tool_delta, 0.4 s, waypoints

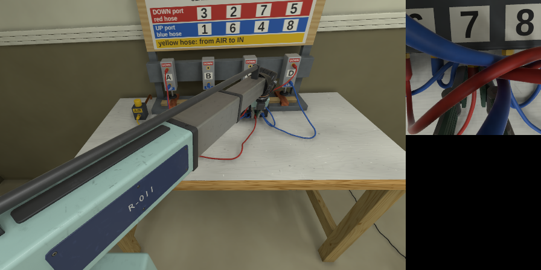R 234 522 799, 1 95 32, 100 0 -3, 13. Base. Camera 563, -3 62 78, 100 5 0

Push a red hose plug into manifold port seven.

R520499507500500500487 B500500500
